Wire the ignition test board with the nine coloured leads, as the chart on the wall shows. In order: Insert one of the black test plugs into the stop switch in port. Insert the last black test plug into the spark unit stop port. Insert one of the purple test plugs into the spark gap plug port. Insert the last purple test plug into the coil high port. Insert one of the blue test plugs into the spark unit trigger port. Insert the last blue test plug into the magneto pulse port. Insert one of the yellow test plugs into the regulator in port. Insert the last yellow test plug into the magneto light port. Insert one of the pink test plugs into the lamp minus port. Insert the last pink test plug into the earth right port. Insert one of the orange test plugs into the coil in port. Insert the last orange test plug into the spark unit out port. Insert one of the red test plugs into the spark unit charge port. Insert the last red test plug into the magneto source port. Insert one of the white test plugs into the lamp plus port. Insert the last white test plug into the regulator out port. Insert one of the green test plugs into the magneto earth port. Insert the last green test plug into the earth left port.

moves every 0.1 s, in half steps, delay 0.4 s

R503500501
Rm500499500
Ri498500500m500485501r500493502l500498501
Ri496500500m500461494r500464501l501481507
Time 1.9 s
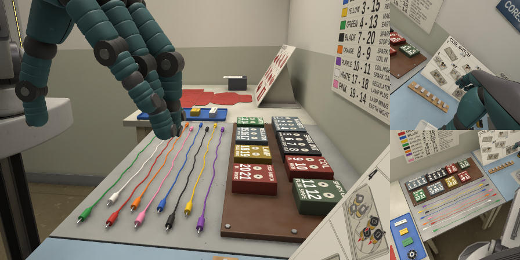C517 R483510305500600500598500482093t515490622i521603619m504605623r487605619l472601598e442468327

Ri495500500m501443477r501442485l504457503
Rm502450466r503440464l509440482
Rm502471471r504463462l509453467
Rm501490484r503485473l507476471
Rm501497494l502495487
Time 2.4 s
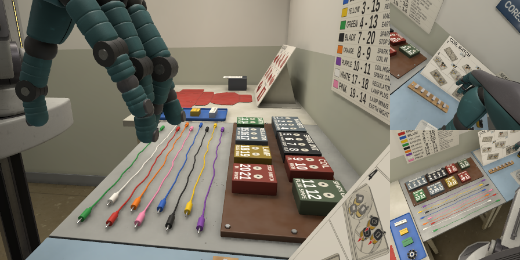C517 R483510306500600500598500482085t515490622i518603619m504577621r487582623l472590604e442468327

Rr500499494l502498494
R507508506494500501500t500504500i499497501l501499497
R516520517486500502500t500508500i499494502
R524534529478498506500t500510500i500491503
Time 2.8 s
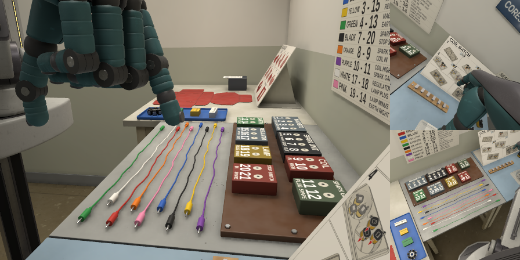C517 R483510306500600500598500482065t515490622i516603619m506537588r491532582l481534575e442468327

R533544538472498506500t500510499i500490502
R536550541468498506500t500510496i500490497
R538554544463498506500t500511489i500490491
R539556546463498506500t500510487i500490486
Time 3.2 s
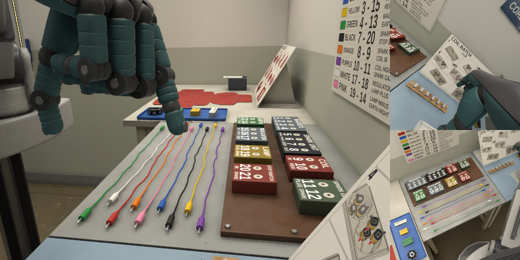C517 R485513308499600493598500482057t515496622i515599620m507536587r491532578l481533571e443470330

R539558546463498506500t501509489i501490487
R540556543463498506500t501509493i501490492
R541554545463498506500t502510495i502490497
R537550542468498506500t501510497i501491499
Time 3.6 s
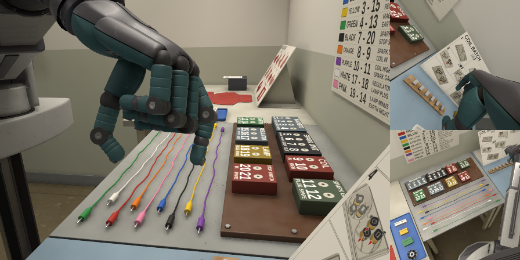C517 R492524316495595468599500483036t515510615i515585616m507536587r491532578l481533571e450480348

R533546538469498505500t501510499i501495500
R525538530476498505500t500504500i500495500
R520530524482498504500t500501500i500496500
R513518514490498502500t500500499
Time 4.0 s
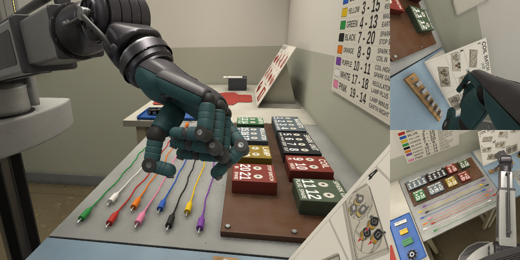C517 R500535324492582444599500484017t517522605i517572605m507536587r491532578l481533571e456494367

Rt500502499
Rt500500499i500498499m500500499r500499499
R502500499500500500500t500503499i501495498m500499497r500499496l501499497
Rt500501501i500501500m499500500r500499500l501500500
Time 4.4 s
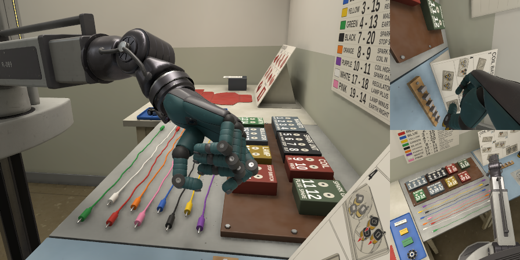C517 R505542330490571431599500486008t517528604i518566605m507536587r491532578l481533571e461505379

Rt500501501m500500501r500500501
B497503500
Ri500501500 B488509500
B476517500
B467525500
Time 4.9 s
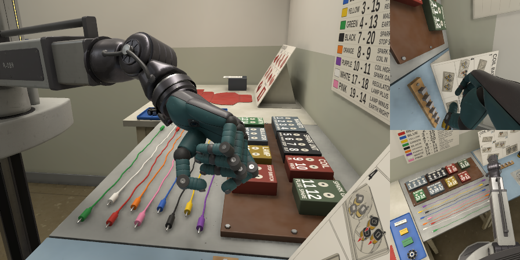C517 R506543330490571430599500486004t517530603i518563604m506536585r491531577l481532569e461506380

B462529500
B461530500
B464528500
B470523500
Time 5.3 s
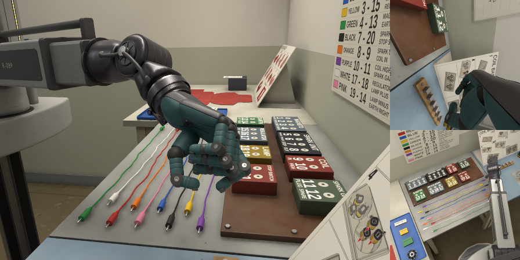C517 R502543335490571431599500486005t517530604i518566605m507536587r491531579l482532571e457506385

B480515500
R504504494500500500500
R504506494
hold
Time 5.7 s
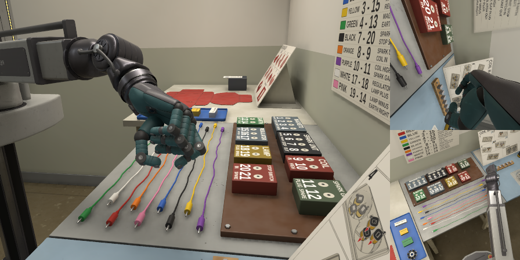C517 R487542351490571430599500486006t517530604i518566605m507536587r491531579l482532571e443506400

hold
hold
hold
hold
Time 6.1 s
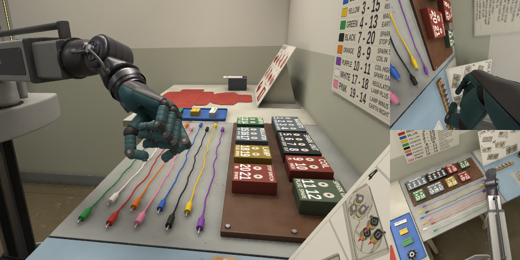C517 R483543355491571430599499486006t517530604i518566605m507536587r491531579l482532571e439507405

R510520508492500502500
R517542518486500502500
R523554527482498504500
R526556528480498505500
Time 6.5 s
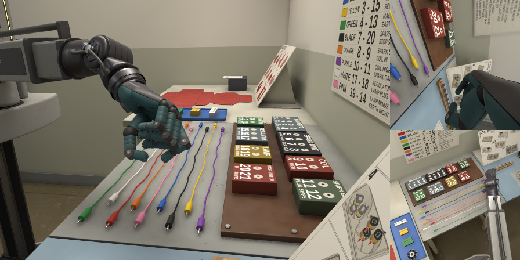C517 R483543355490571430599500486006t517530604i518566605m507536587r491531579l482532571e439507405

R522550523482498504500
R517538518487498501500
R511522510494500501500
hold
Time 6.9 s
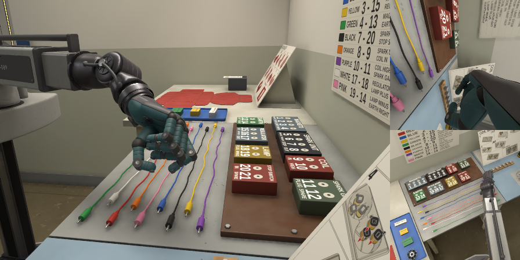C517 R486550358490564424599500486006t517530604i518566605m507536587r491531579l482532571e442515410

hold
hold
R503502501500492500500
R506504504500482500500
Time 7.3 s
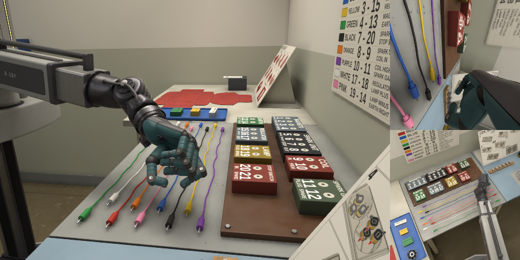C517 R490557362489556418599500487006t517530604i518566605m507536587r491531579l482532571e445525416

R508506507501474502500
R510506508501470502500
R510506508502466499500
R512508508502464499500
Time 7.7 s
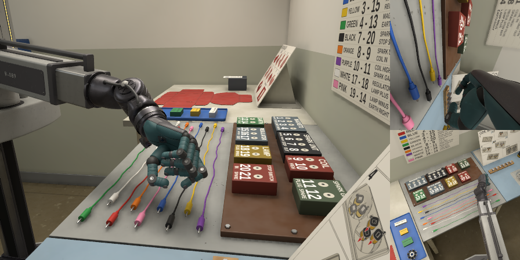C517 R490558362490556418599500487006t517530604i518566605m507536587r491531579l482532571e444525416

R511508506500464500500
R512508508501464502500
R512508508503464501500
R513508509502462499500
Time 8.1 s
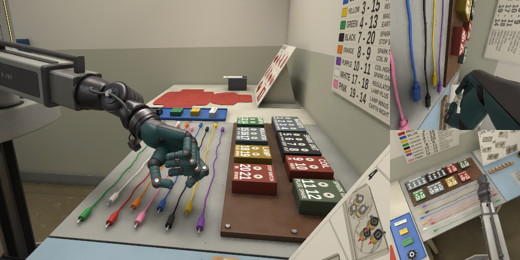C517 R493559365509556418599501511006t517530604i518566605m507536587r491531579l482532571e439525413

R513508509502462499500
R515508509503462501500
R515508509503462501500
R515506509502462499500
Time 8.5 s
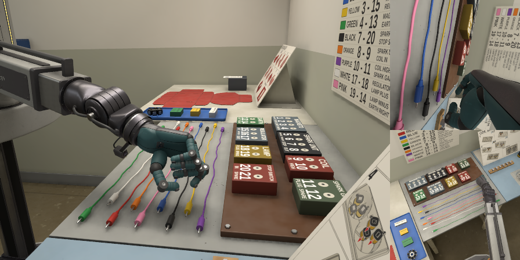C517 R496561367530557423593502537006t517530604i518566605m507536587r491531579l482532571e435526407

R516506510502462499500
R514508511503462501500
R514508511503462501500
R515508509503462501500
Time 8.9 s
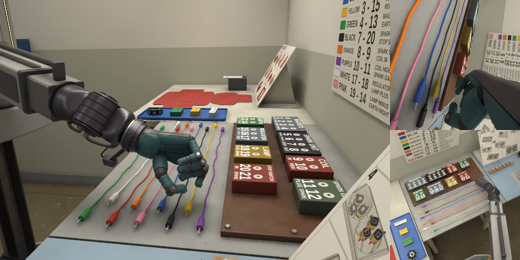C517 R499563369550557435579501561006t517530604i518566605m507536587r491531579l482532571e434528398

R515508509500462500500
R513508509500464500500
R511508510503468501500
R510506508503472501500
